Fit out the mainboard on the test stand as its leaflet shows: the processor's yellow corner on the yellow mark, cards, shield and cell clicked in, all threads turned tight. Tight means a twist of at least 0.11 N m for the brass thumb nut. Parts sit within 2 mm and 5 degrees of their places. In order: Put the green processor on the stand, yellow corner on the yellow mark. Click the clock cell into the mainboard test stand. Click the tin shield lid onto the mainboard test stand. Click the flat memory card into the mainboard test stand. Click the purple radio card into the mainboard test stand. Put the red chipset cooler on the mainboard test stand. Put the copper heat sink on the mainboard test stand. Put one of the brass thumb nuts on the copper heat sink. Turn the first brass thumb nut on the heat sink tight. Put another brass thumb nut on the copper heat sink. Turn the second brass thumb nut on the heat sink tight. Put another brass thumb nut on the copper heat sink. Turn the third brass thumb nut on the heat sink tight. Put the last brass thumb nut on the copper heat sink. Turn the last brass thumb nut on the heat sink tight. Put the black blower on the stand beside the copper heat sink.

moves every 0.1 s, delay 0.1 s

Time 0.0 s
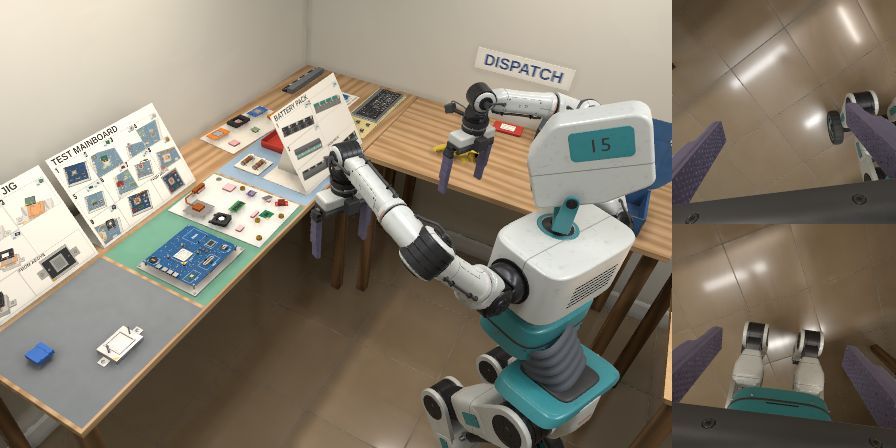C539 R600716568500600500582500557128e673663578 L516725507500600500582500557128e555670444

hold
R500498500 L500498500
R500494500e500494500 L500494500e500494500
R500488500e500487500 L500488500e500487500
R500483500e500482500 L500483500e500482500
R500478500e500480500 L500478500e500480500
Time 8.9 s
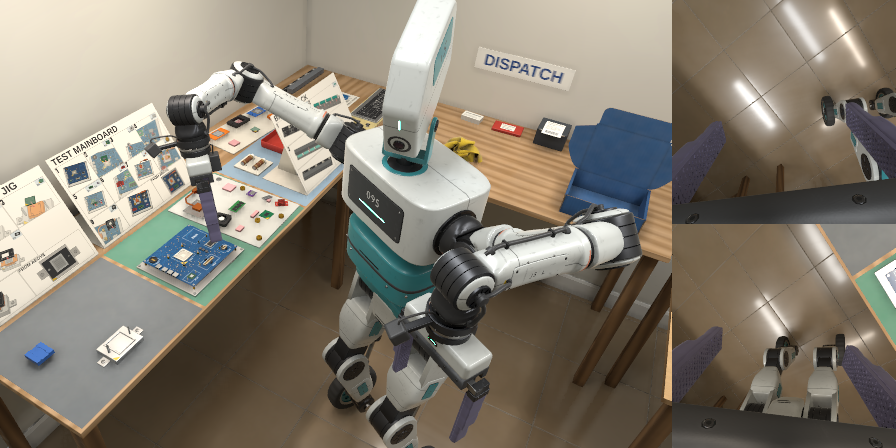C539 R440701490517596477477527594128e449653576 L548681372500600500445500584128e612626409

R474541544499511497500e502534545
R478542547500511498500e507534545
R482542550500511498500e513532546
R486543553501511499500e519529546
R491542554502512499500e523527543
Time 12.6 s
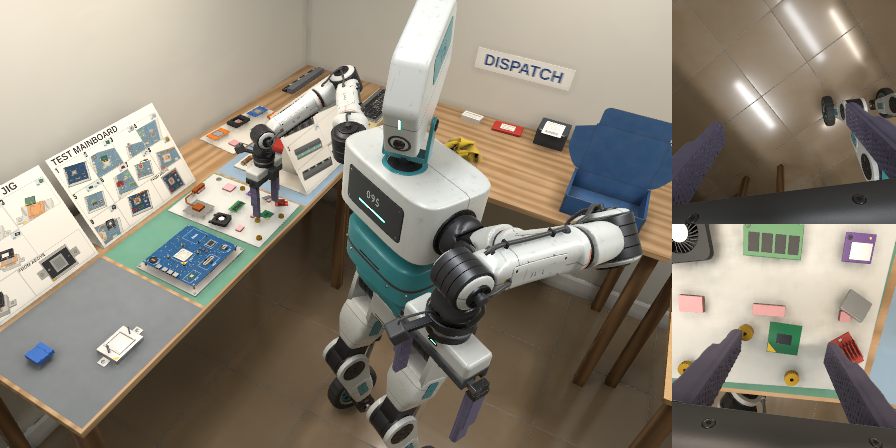C539 R457774602500600500550500587068e517676635 L548681372500600500445500584128e612626409

R501500500500500500479
hold
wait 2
R500503501
R499507501
R499511500
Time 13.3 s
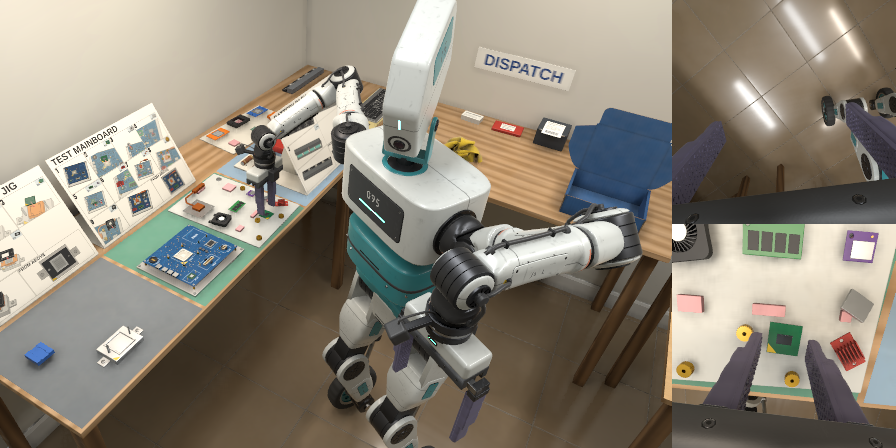C539 R457775602500600500550500587047e516676635 L548681372500600500445500584128e612626409

R500513500499500500500
R500511500
R500507500
R500503500
hold
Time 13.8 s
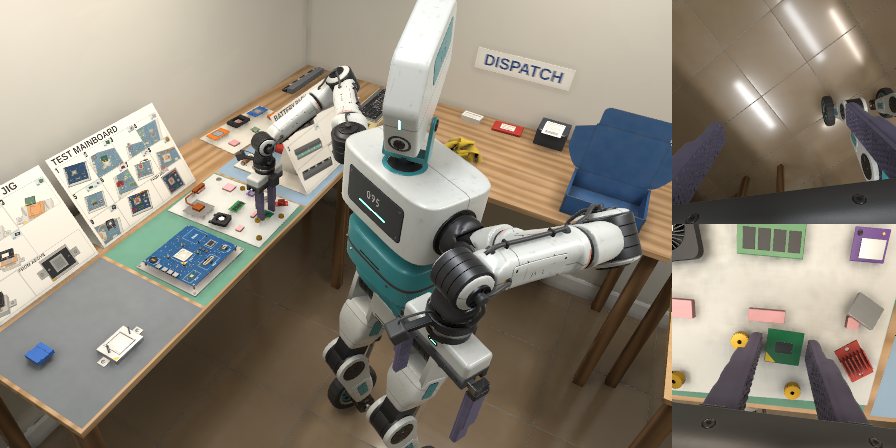C539 R457780602500600499550501587047e514676635 L548681372500600500445500584128e612626409

hold
R500500500500500500496
hold
hold
R500500500500500500496
hold
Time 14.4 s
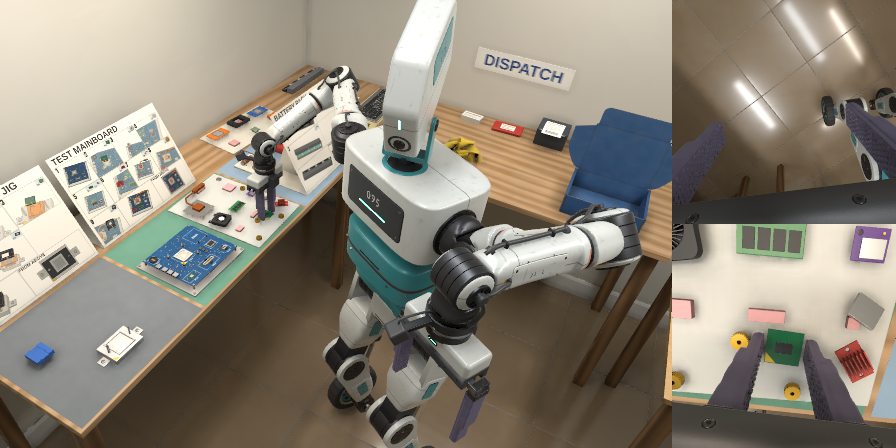C539 R457780602500600499550501587039e514676635 L548681372500600500445500584128e612626409

R500500500500500500496
hold
R500500500500500500496
hold
R500500500500500500496
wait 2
R500490500
R499480499
R495472493e504499500
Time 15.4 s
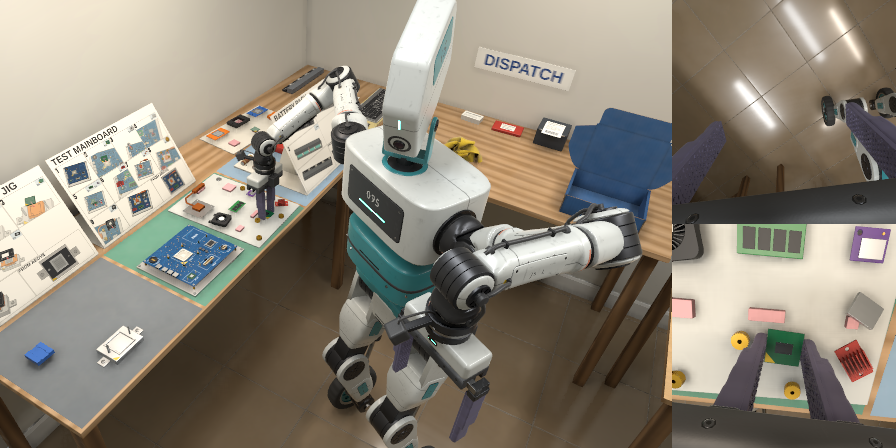C539 R457777602500600499550501587037e516675635 L548681372500600500445500584128e612626409

R488470485e493504499
R478481475e474507497
R470494465500499499500e455508493
R467500461e448509488
R466500461
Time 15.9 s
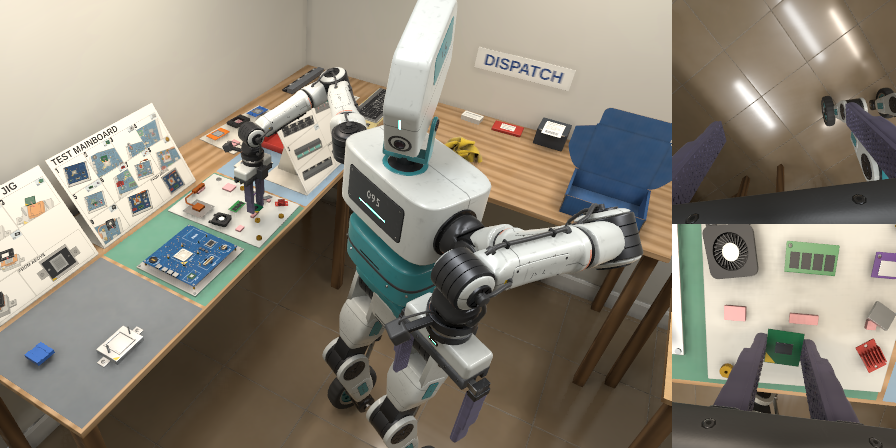C539 R446768590501600499549500587037e499679633 L548681372500600500445500584128e612626409

R467499462500499501500
R468500462
R467500462
R467500462
R467500461
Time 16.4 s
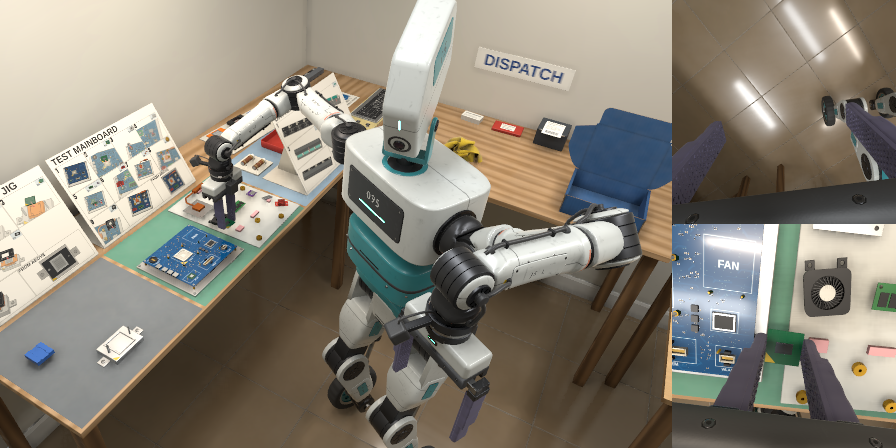C539 R426768569501600499548500588037e474682621 L548681372500600500445500584128e612626409

R467500461500499501500
R467500462e467502465
R468501463
R471506468
R478513475500499501500
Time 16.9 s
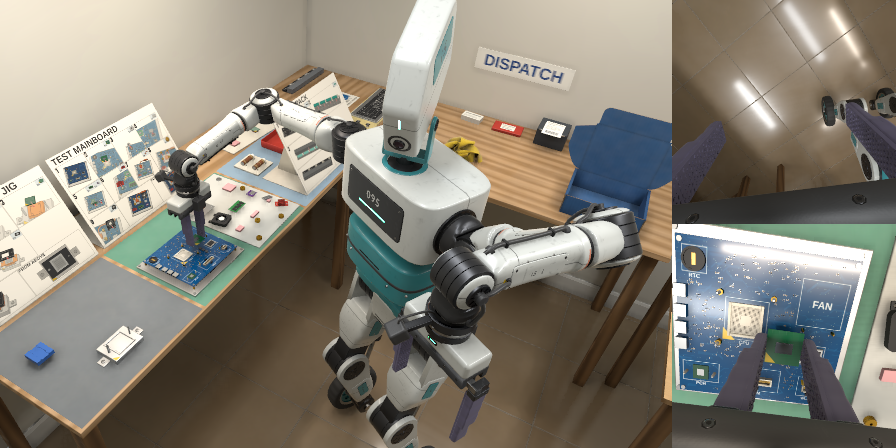C539 R408768549501600500548500588037e455685601 L548681372500600500445500584128e612626409

R487514486
R496513496
hold
R501502501
hold
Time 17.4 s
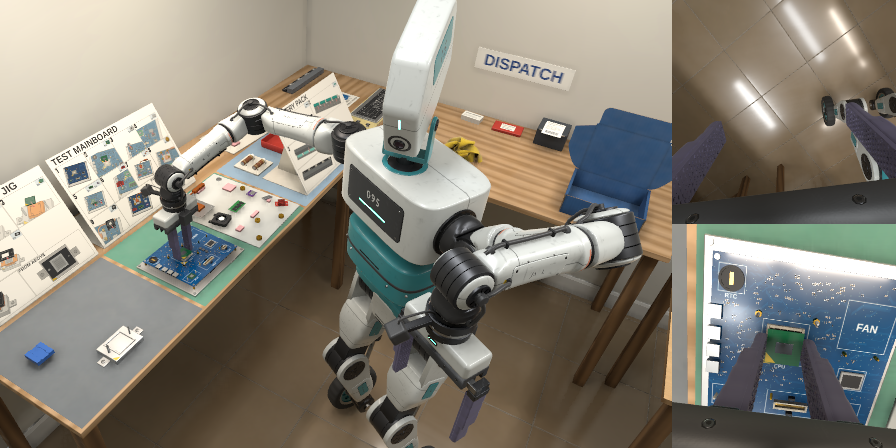C539 R403774544500600500547500588037e452687597 L548681372500600500445500584128e612626409

hold
R499501500499500500500
R498503500
R498503500
R500503499
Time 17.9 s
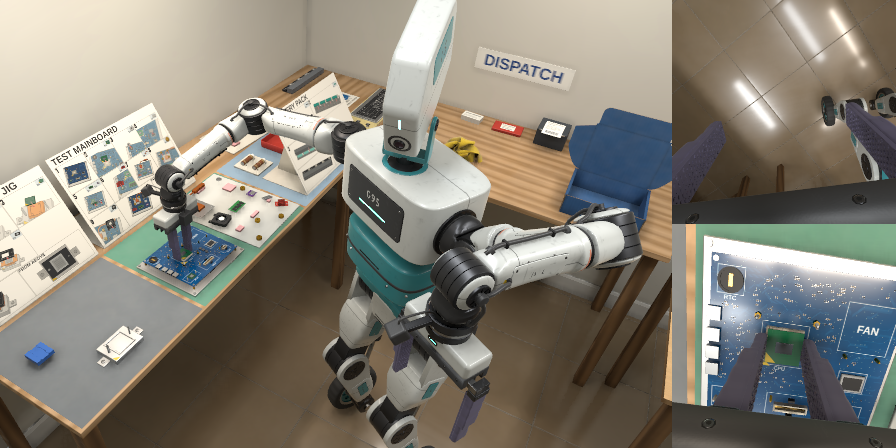C539 R402775544500600499547501588037e452687597 L548681372500600500445500584128e612626409

hold
hold
hold
R500502499500500499510
R500502499500500500507
R500502499499500500500
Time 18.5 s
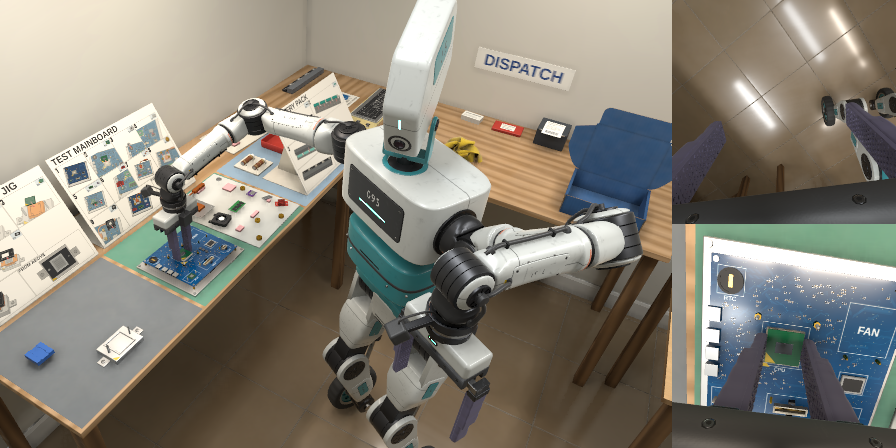C539 R402775544500600499547500588037e452687596 L549681372500600500445500584128e612626409

hold
R501502500
hold
hold
hold
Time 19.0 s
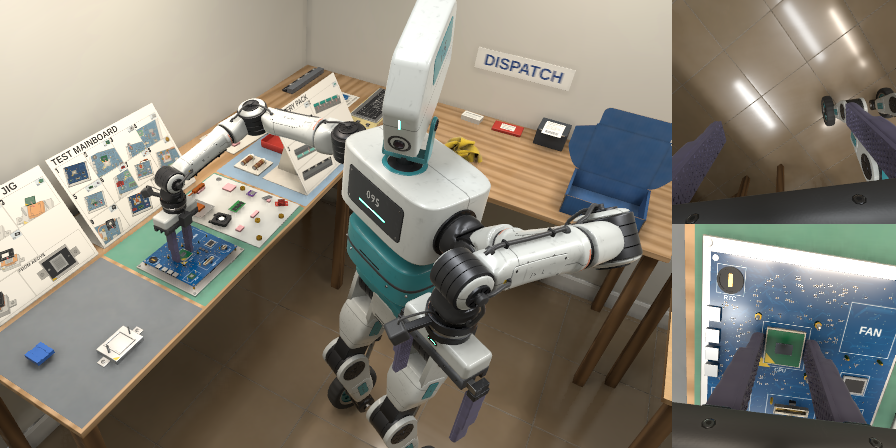C539 R402775544500600499547501588044e452687597 L548681372500600500445500584128e612626409

hold
R500493500
R500485504500500500496
R500482518500502500500
R501485535500503500500
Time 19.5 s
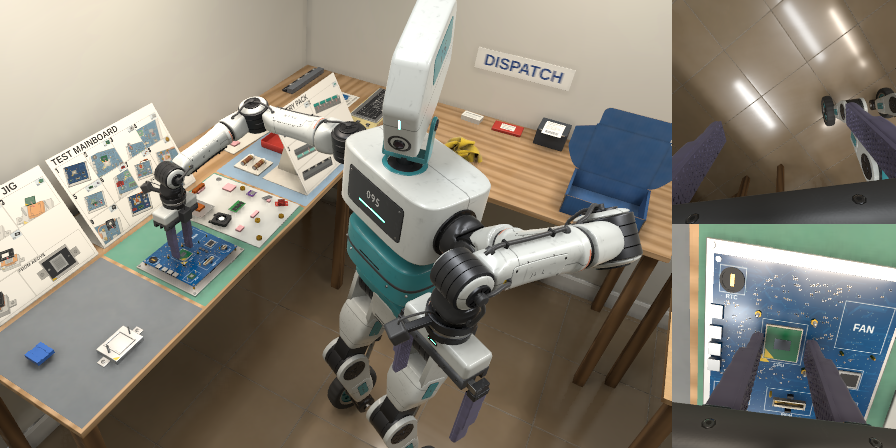C539 R403770547500600499548501588044e454685600 L548681371500600500445500584128e612626409

R501491546500504500500
R501497552501505500496
R502500554501505499500
R501500555500505499496
R501500555500505500500
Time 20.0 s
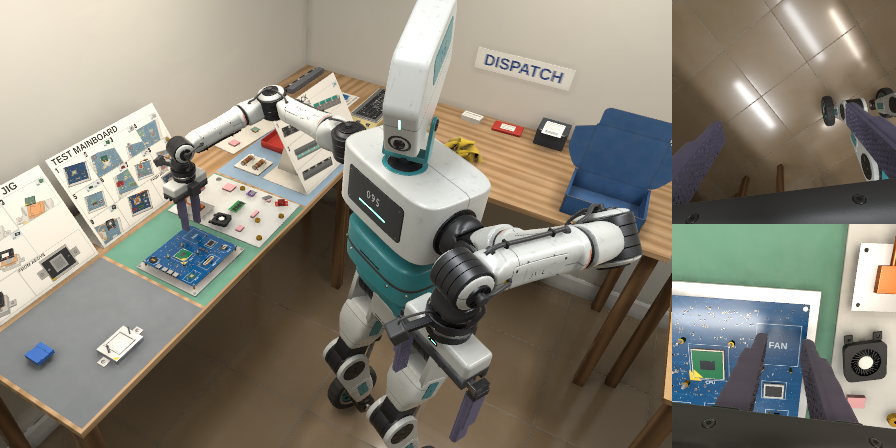C539 R404768575500600499556501583032e466683615 L548681372500600500445500584128e612626409

R502501554501505500500
R501501554501505500500
R501500554500504500500
R502500555500504500500
R502500555501505500500
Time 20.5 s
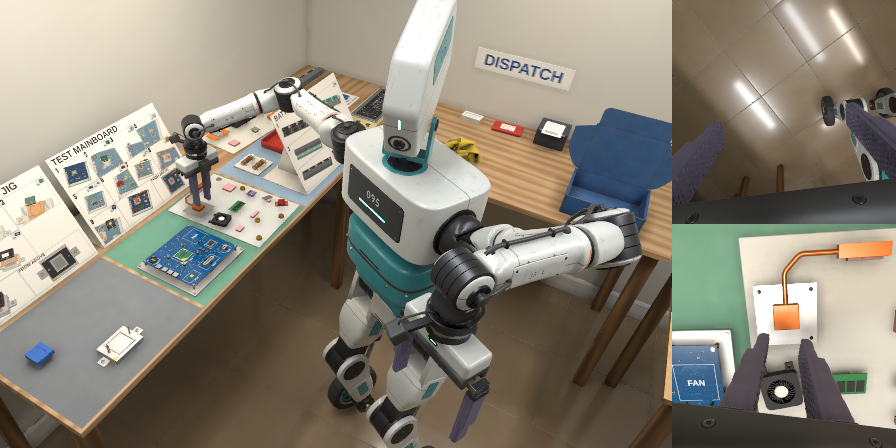C539 R407768606500600499563501578032e477681623 L548681372500600500445500584128e612626409

R501500555501505500500e509501507
R501500554501505500500e508503505 Le499501501
R501500554501505500500
R501501554501505500500
R501505551501505500500
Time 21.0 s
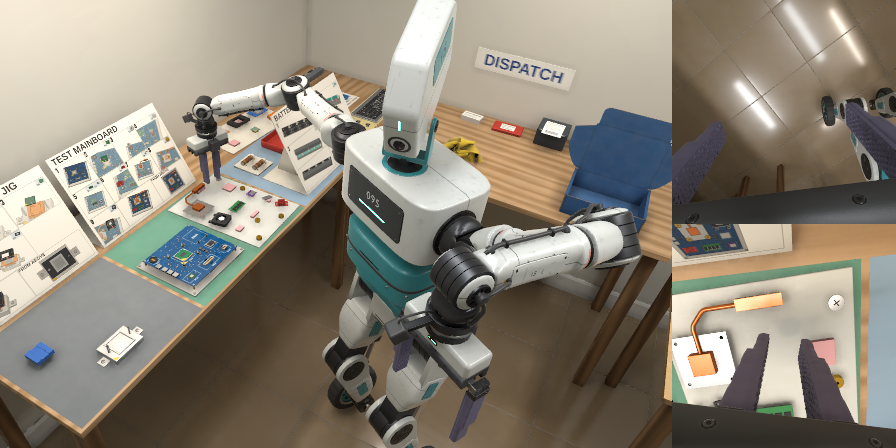C539 R409768636500600500570500571032e480681625 L549681372500600500445500584128e612626409

R500509543501504500500
R501513527
R500514510
R499509502
hold
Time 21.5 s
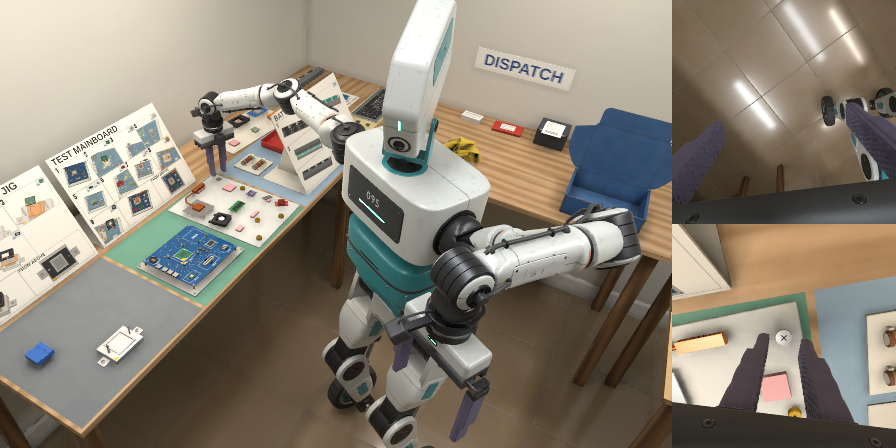C539 R409774648501600500572500569032e476683622 L548681372500600500445500584128e612626409

hold
hold
R500503500
R500508500
R500512500500501501500
R500514500
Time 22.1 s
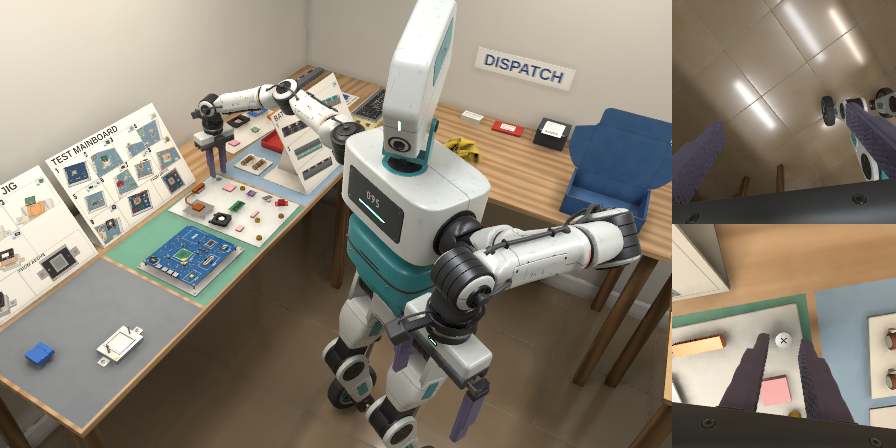C539 R410776649500600500573499569032e475683622 L548681372500600500445500584128e612626409

R501511500500500500500
R500507500
hold
R500501500
hold
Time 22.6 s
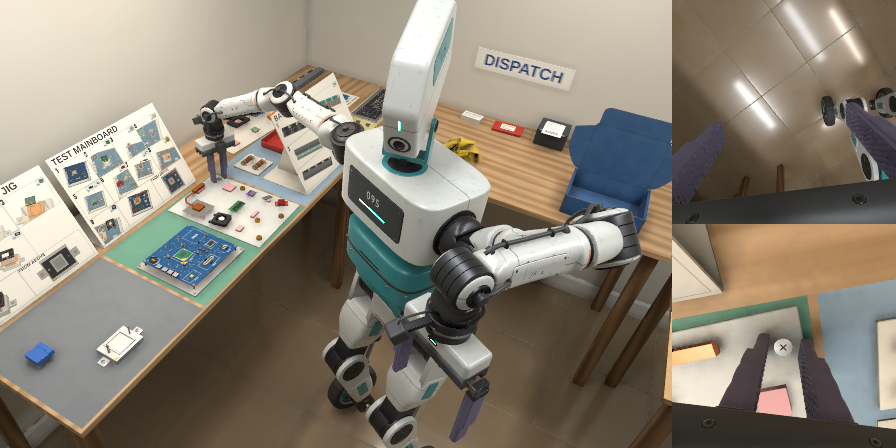C539 R410780649500600500573500568032e473684621 L548681372500600500445500584128e612626409

R500500500500500500496
hold
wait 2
R500500500500500500496
hold
R500500500500500500496
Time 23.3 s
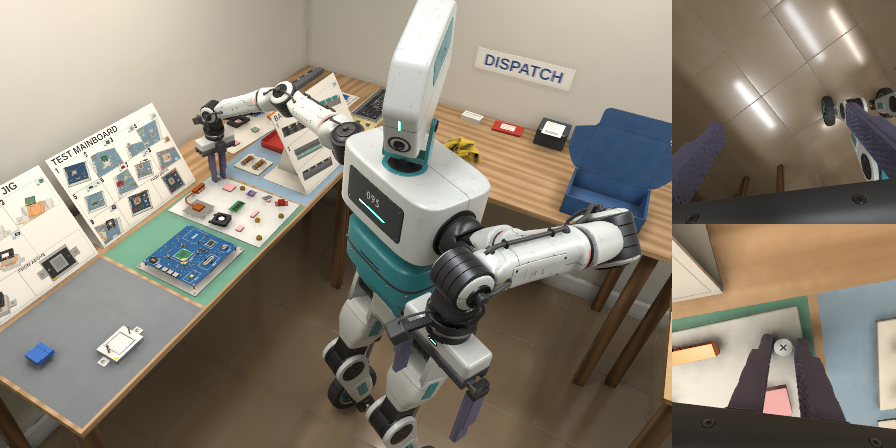C539 R410780649500600500573500568024e473684621 L548681372500600500445500584128e612626409

hold
R500500500500500500496
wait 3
R500490500
R499480498
R499471491
